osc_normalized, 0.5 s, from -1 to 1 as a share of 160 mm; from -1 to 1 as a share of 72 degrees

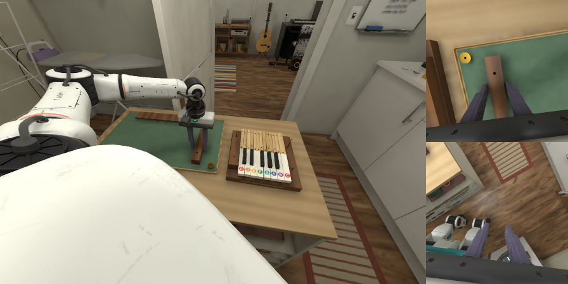R 310 -290 1075, 0 0 -100, -1 -100 0, 40. L 398 459 860, 0 0 -100, -64 77 0, 44. Base. Head 48 44. Camera 125 61 1348, 48 53 -70, 75 -67 0

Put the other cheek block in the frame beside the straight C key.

[0.000, 0.000, 0.000, 0.000, 0.000, 0.000, 0.38, 0.000, -0.001, 0.050, 0.000, 0.000, 0.000, 0.99, 0.000, 0.000, 0.000, 0.000, 0.000]
